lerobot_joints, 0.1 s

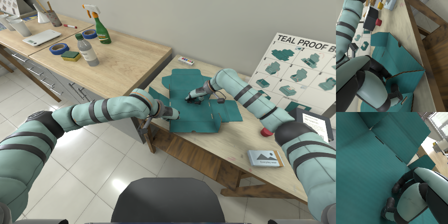R joints 51 41 -38 82 106 -81 -22, 534 -131 -4, 1 1 -100, 19 98 1, 4, tips 14 28 87, 15 53 87, 5 36 61. L joints 60 39 -59 121 70 -74 14, 411 -11 50, 34 1 -94, -4 100 -1, 0, tips 16 -31 90, 16 -43 91, 5 -36 58. Torso joints 230. Base. Head 0 48. Camera 139 1 503, 56 0 -83, 0 -100 0
{"right_j1.pos": 51.4, "right_j2.pos": 40.6, "right_j3.pos": -37.9, "right_j4.pos": 82.5, "right_j5.pos": 105.9, "right_j6.pos": -81.3, "right_j7.pos": -22.4, "right_grip.pos": 5, "right_thumb_x.pos": 14.0, "right_thumb_y.pos": 28.4, "right_thumb_z.pos": 86.8, "right_index_x.pos": 15.3, "right_index_y.pos": 53.1, "right_index_z.pos": 87.5, "right_middle_x.pos": 5.3, "right_middle_y.pos": 36.4, "right_middle_z.pos": 61.1, "left_j1.pos": 59.5, "left_j2.pos": 39.5, "left_j3.pos": -58.8, "left_j4.pos": 121.0, "left_j5.pos": 70.1, "left_j6.pos": -73.6, "left_j7.pos": 14.0, "left_grip.pos": 0, "left_thumb_x.pos": 15.9, "left_thumb_y.pos": -31.5, "left_thumb_z.pos": 89.5, "left_index_x.pos": 16.0, "left_index_y.pos": -43.5, "left_index_z.pos": 91.1, "left_middle_x.pos": 5.4, "left_middle_y.pos": -36.5, "left_middle_z.pos": 57.8, "t1.pos": 230.4, "forward.pos": 0.0, "left.pos": 0.0, "turn_left.pos": 0.0, "pan.pos": 0.1, "tilt.pos": 47.9}

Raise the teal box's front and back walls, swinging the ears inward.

{"right_j1.pos": 50.9, "right_j2.pos": 40.0, "right_j3.pos": -38.1, "right_j4.pos": 81.4, "right_j5.pos": 105.3, "right_j6.pos": -81.0, "right_j7.pos": -23.5, "right_grip.pos": 13, "right_thumb_x.pos": 14.1, "right_thumb_y.pos": 22.8, "right_thumb_z.pos": 90.6, "right_index_x.pos": 14.3, "right_index_y.pos": 55.9, "right_index_z.pos": 91.2, "right_middle_x.pos": 5.2, "right_middle_y.pos": 36.6, "right_middle_z.pos": 60.7, "left_j1.pos": 60.6, "left_j2.pos": 39.8, "left_j3.pos": -58.1, "left_j4.pos": 117.4, "left_j5.pos": 72.3, "left_j6.pos": -71.6, "left_j7.pos": 10.1, "left_grip.pos": 0, "left_thumb_x.pos": 15.7, "left_thumb_y.pos": -37.2, "left_thumb_z.pos": 86.9, "left_index_x.pos": 17.1, "left_index_y.pos": -37.0, "left_index_z.pos": 87.3, "left_middle_x.pos": 5.0, "left_middle_y.pos": -36.4, "left_middle_z.pos": 55.8, "t1.pos": 229.8, "forward.pos": 0.1, "left.pos": 0.0, "turn_left.pos": 0.0, "pan.pos": 0.1, "tilt.pos": 47.9}
